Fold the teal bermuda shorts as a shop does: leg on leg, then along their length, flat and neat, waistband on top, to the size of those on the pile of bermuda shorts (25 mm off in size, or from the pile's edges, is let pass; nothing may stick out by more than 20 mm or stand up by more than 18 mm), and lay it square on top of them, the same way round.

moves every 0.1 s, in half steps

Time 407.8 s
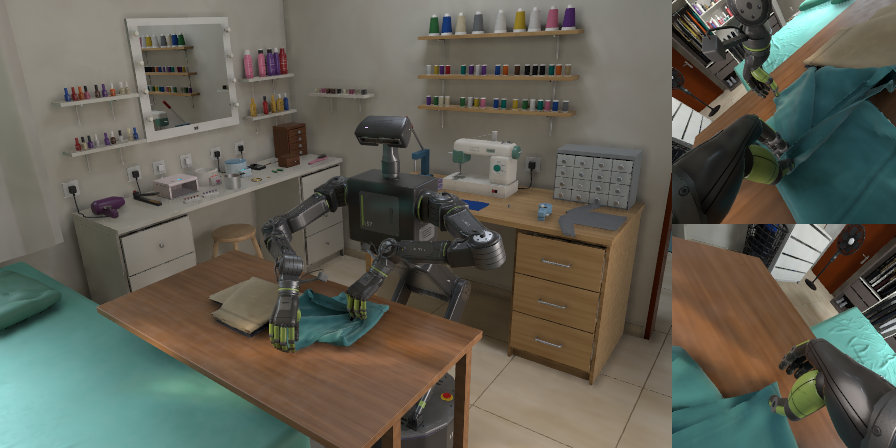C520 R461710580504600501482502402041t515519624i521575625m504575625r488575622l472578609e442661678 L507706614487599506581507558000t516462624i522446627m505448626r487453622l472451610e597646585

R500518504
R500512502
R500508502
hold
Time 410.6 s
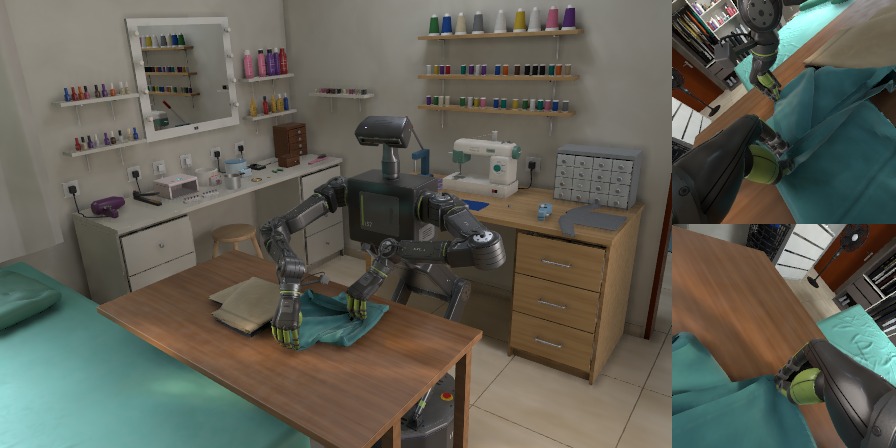C520 R462714584504600503482504402000t514545623i522550625m504548624r488547622l472549609e441662680 L507706614487599506581507558000t516462624i522446627m505448626r487453622l472451610e597646585

hold
Rt504524488
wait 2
R500496504
R499490508
R499482512498498500500
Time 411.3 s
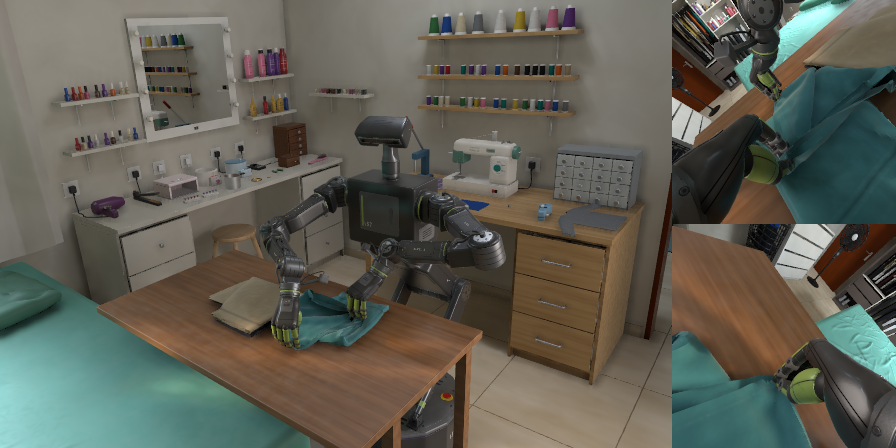C520 R462713584504600503482504402000t515546623i523550625m504548624r488547622l472549609e440662680 L507706614487599506581507558000t516462624i522446627m505448626r487453622l472451610e597646585

R501472514496498502500
R498464520496496502500
R498456524496496502500
R497454532496496500500
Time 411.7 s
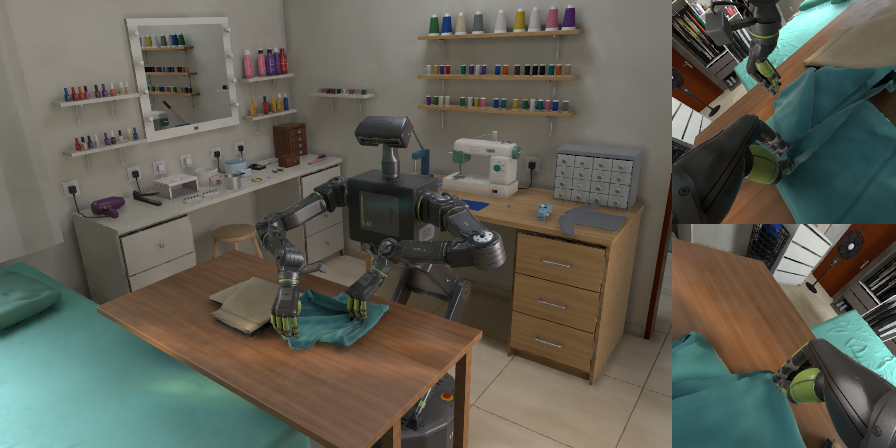C520 R461707588503600500484501401000t515546623i523550625m504548624r488547622l472549609e437660684 L507706614487599506581507558000t516462624i522446627m505448626r487453622l472451610e597646585

R498454536496494500500
R496454538496494500500e472478535
R496454540496494500500t503515494i497490496m500498499r500504500l500504500
R498456542496494498500t502512495i497492496
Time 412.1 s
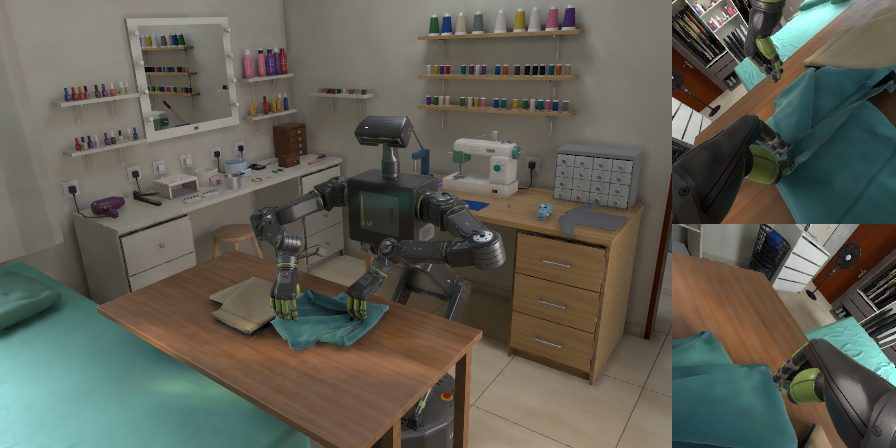C520 R460696596503600497489497401000t515545623i523551626m504548624r488549622l472550609e431656691 L507706614487599506581507558000t516462624i522446627m505448626r487453622l472451610e597646585

R498460544496494498500t501505498i498495498m499500500
R495462546496494500500t500500499i499498499m500502500
R495464548496494500500t500498500m500502501
R498470544t500500499
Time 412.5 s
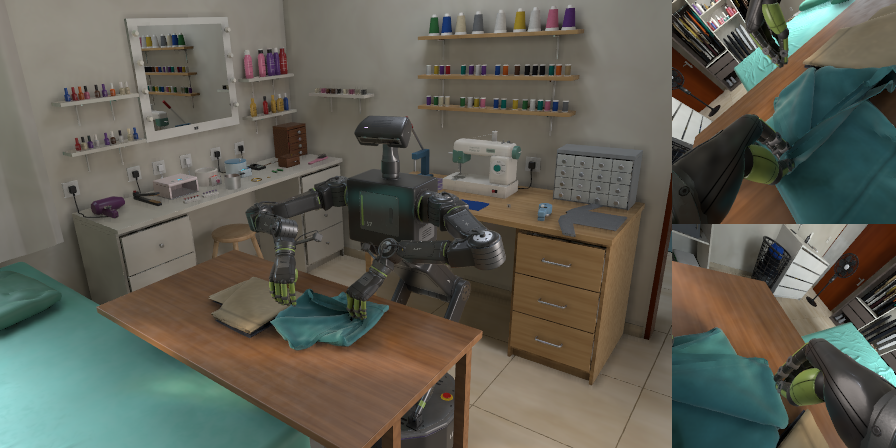C520 R459688606504600494493494400000t514542623i522551626m504550625r488551622l472553609e426654700 L507706614487599506581507558000t516462624i522446627m505448626r487453622l472451610e597646585

R498476538498496500500i500498499
R499482528
R498488520m500499499
R501494512500498498500
